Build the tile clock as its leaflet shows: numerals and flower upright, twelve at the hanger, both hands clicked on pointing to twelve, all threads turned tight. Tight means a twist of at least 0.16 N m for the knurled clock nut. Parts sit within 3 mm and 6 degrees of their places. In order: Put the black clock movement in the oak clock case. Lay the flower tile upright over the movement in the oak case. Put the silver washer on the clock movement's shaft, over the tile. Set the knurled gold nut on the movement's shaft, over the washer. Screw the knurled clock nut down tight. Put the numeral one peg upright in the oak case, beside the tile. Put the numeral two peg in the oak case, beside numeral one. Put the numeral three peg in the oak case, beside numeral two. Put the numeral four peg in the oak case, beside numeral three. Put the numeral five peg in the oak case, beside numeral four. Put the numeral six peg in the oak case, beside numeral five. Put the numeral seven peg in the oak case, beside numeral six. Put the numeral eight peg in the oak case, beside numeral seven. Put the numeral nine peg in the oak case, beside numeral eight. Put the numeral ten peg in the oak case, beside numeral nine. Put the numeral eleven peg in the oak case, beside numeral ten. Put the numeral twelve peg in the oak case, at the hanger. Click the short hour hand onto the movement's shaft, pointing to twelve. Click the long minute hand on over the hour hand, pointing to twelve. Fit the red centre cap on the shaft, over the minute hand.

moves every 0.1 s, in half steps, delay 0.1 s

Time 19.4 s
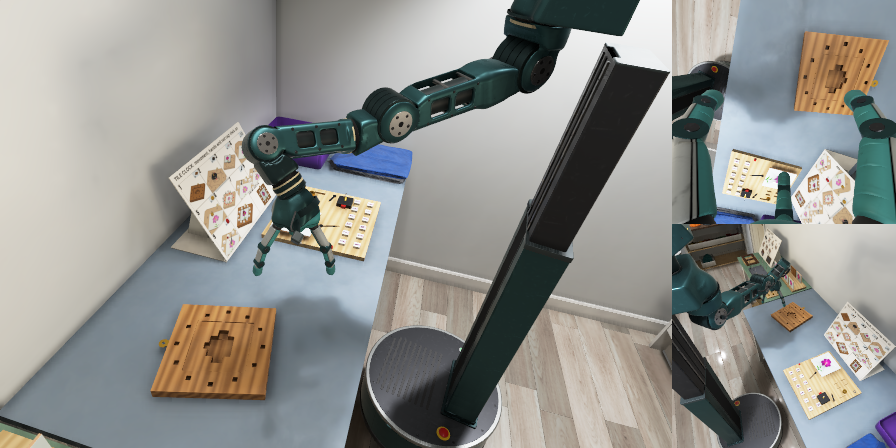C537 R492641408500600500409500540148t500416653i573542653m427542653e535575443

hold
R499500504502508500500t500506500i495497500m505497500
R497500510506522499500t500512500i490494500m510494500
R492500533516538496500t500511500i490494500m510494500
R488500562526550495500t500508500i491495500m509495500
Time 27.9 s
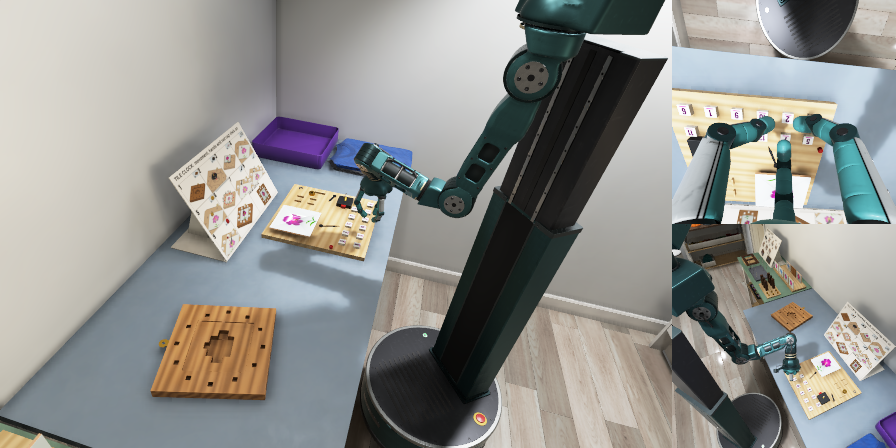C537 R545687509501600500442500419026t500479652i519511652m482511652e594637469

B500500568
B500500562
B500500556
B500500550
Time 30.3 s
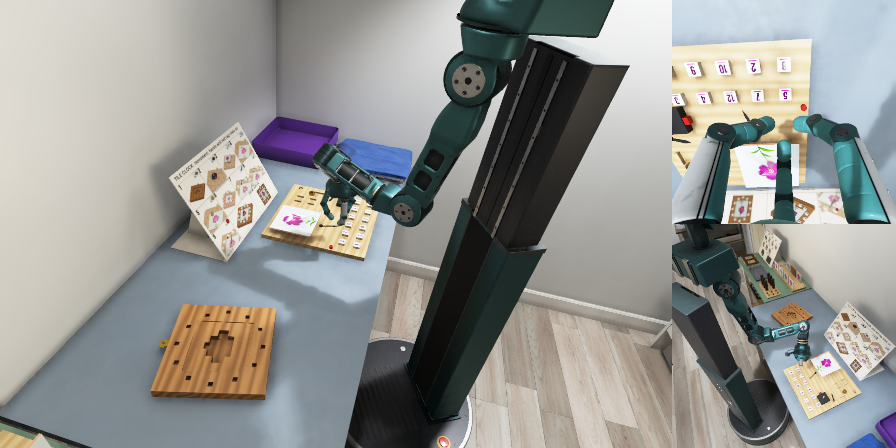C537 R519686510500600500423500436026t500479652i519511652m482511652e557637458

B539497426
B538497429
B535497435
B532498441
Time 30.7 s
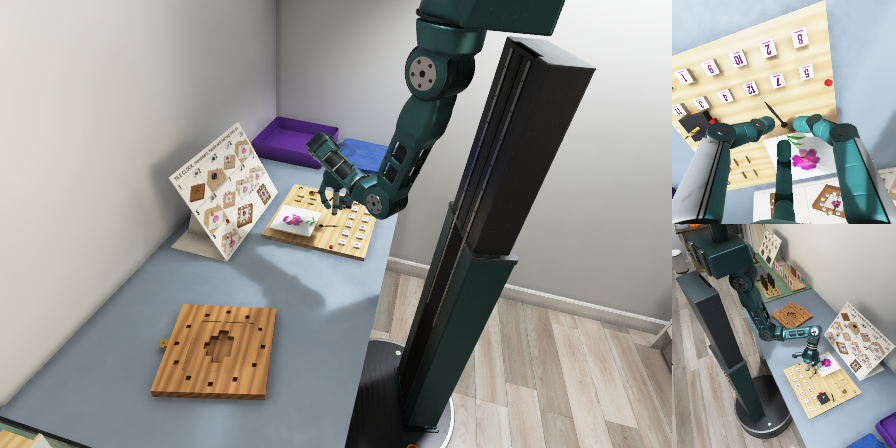C537 R517686523500600500411500455026t500479652i519511652m482511652e543637464

B528498449
B524498456
B519499465
B514499475
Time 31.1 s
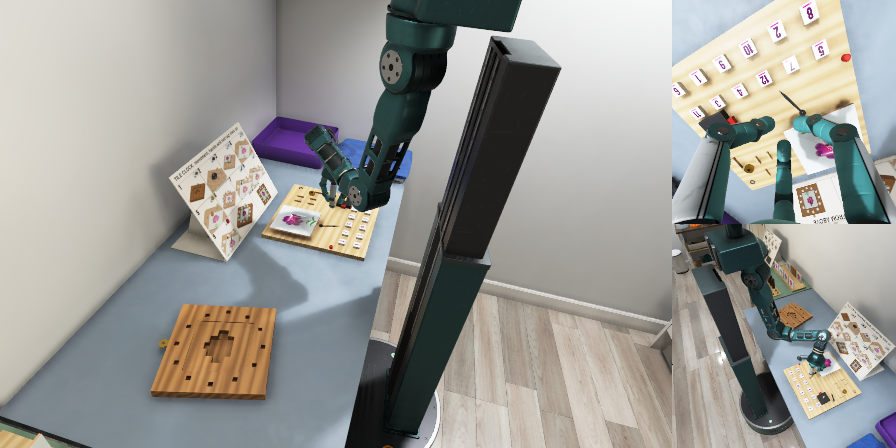C537 R516687531500600500405500468026t500479652i519511652m482511652e534637470

R502500498 B508499484
B503499492
hold
hold
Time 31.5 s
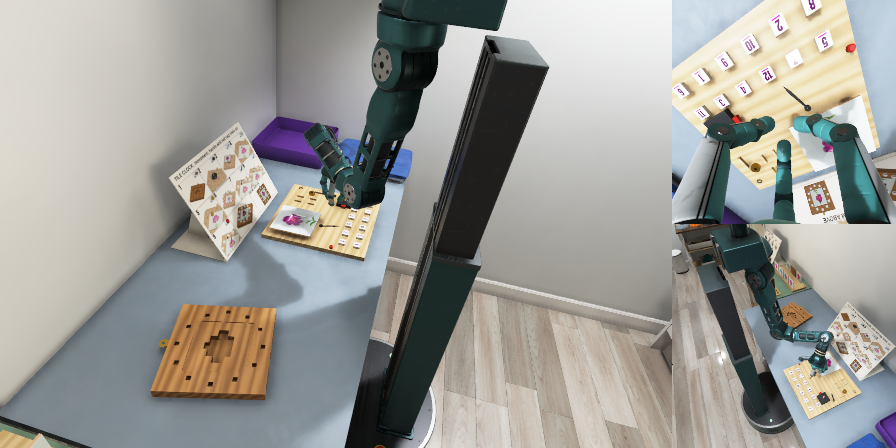C537 R516687533500600500404500470026t500479652i519511652m482511652e532637471

R500500500500498500500
R498500500
hold
hold
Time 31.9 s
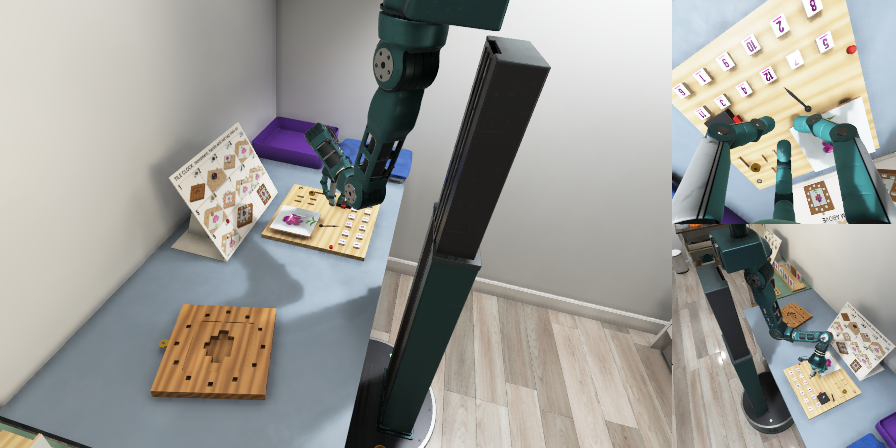C537 R517687533500600500405500470026t500479652i519511652m482511652e532637471

hold
R504482516500504500500 B500500500
R505466538500508500500
R509470573500514500500
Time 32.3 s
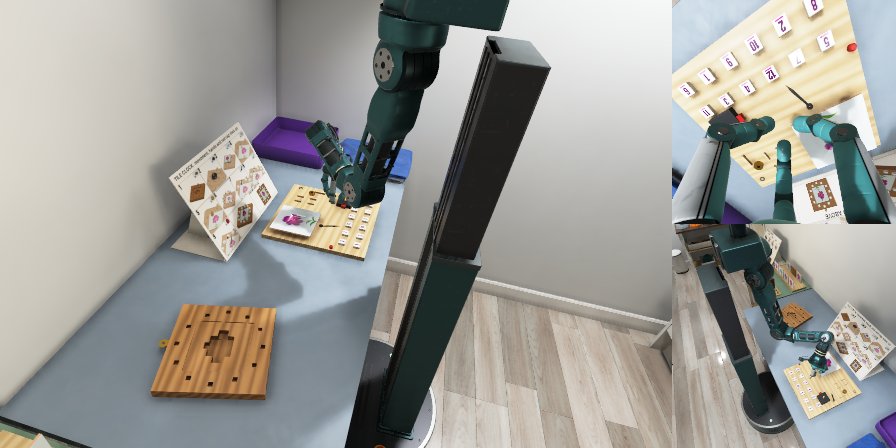C537 R517683536500600500404500473026t500479652i519511652m482511652e531637475

R513484601500522500500
R514498609500524500500
R514510599500520500500
R510518567502514500500
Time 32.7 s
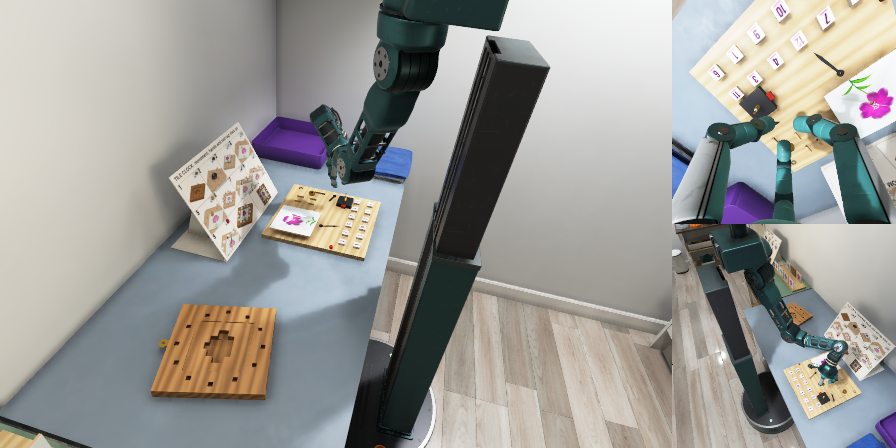C537 R520682559500600499401500488026t500479652i519511652m482511652e526628495

R506522535502508500500
R502514514
hold
hold
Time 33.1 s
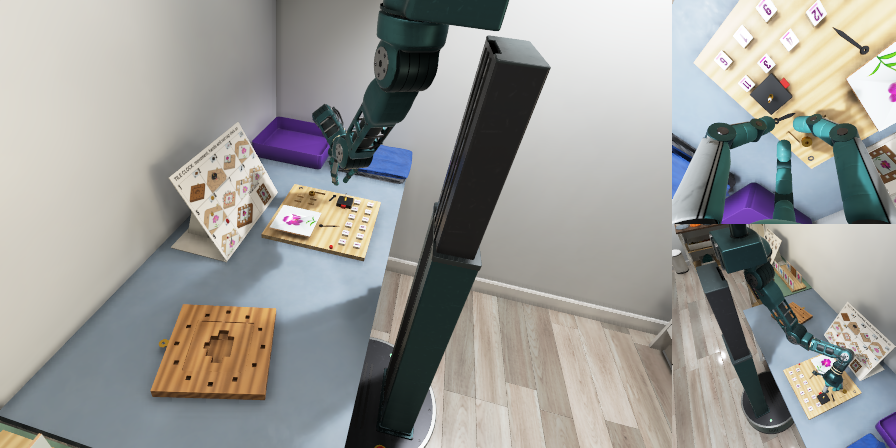C537 R521685564500600499400500492026t500479652i519511652m482511652e525625500

R500502498
hold
hold
B496500500
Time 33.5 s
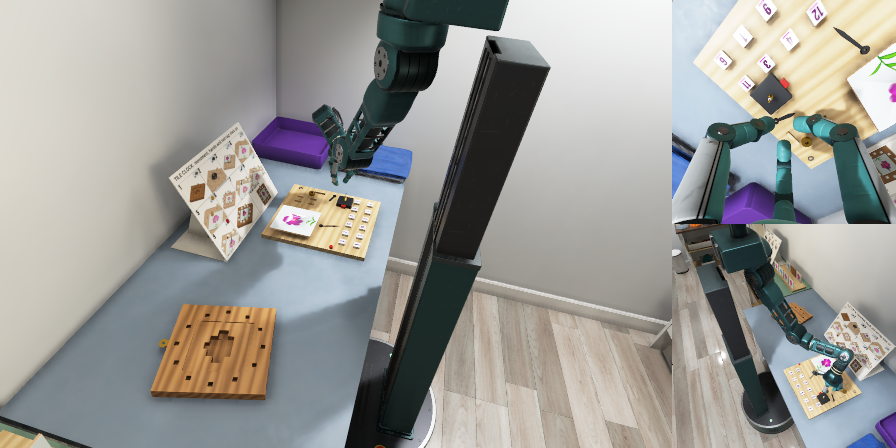C537 R521685563500600500400500492026t500479652i519511652m482511652e525626500

B487500500
B479500499
B480500497
B489500496
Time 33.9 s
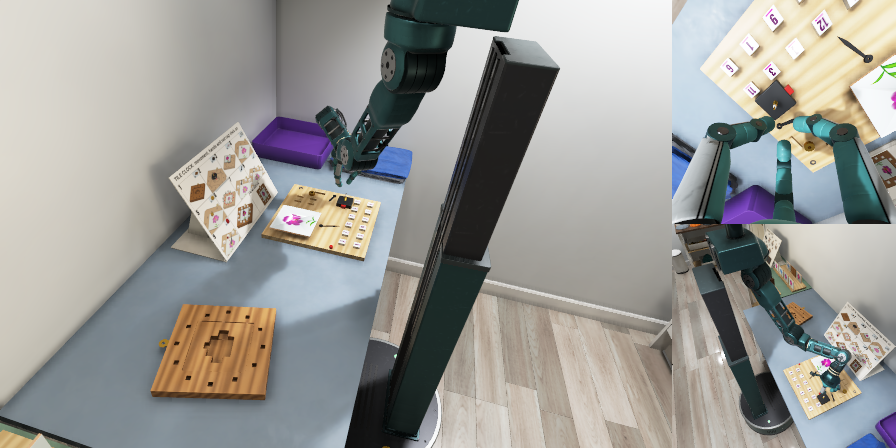C537 R527685562500600500400500491026t500479652i519511652m482511652e532626498

hold
hold
hold
hold
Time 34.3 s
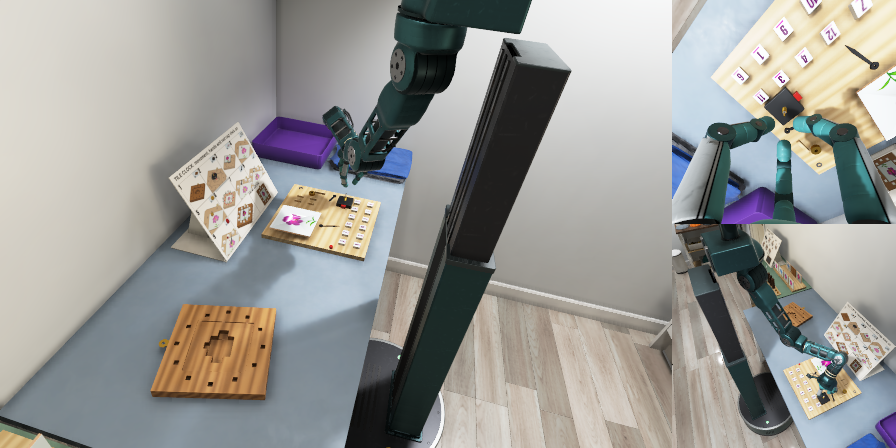C537 R528686562500600500400500492026t500479652i519511652m482511652e533626498

hold
hold
hold
hold
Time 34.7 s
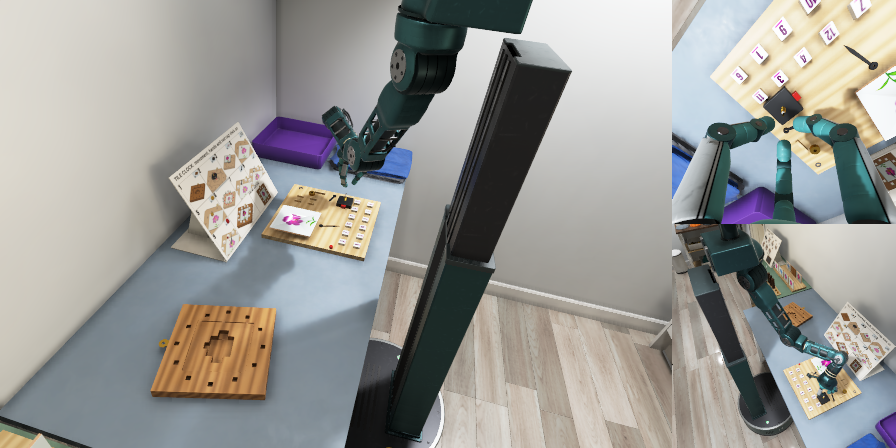C537 R529685562500600500400500492026t500479652i519511652m482511652e533626498

hold
R498514500
R498528498
R498534498
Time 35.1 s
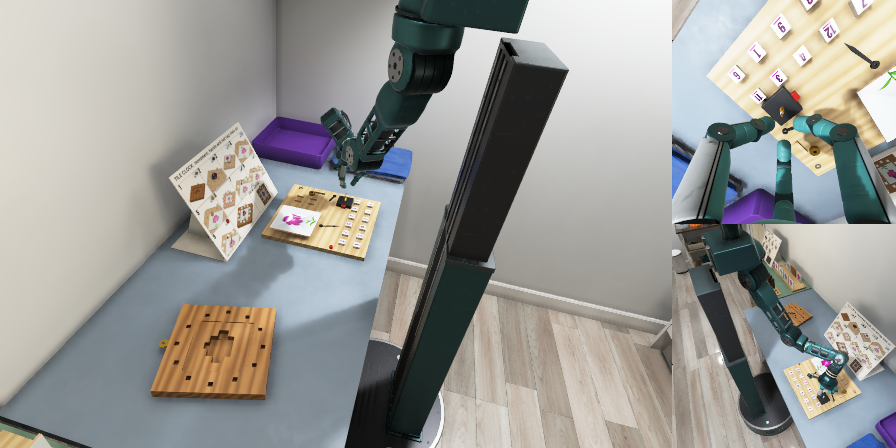C537 R528688562500600500400500492026t500479652i519511652m482511652e533626498

R496532500
R496520500
R498506500
hold
